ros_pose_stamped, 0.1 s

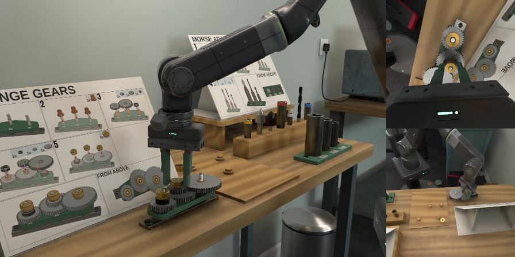R 616 156 61, 0 0 -100, 100 1 0, 33. Camera 374 917 365, 25 -94 -23, -97 -26 0
pose: {position: {x: 0.6156, y: 0.1556, z: 0.0609}, orientation: {x: 0.704, y: 0.711, z: 0.000, w: 0.002}}
gripper: {position: 0.0327}

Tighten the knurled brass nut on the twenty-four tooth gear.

pose: {position: {x: 0.6148, y: 0.1548, z: 0.0611}, orientation: {x: 0.515, y: 0.857, z: 0.000, w: 0.001}}
